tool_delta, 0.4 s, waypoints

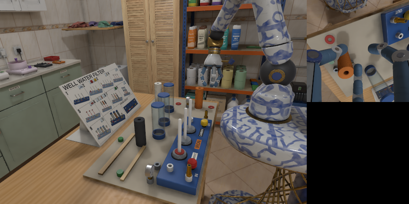R 282 334 941, -10 96 -26, -92 -19 -35, 43, tips 0 -29 146, 26 15 146, -25 15 147. Base. Camera 1308, -2 41 91, 100 4 0

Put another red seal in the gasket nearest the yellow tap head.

R466459528493509517499t500500500i500501500m500500500 B500500500
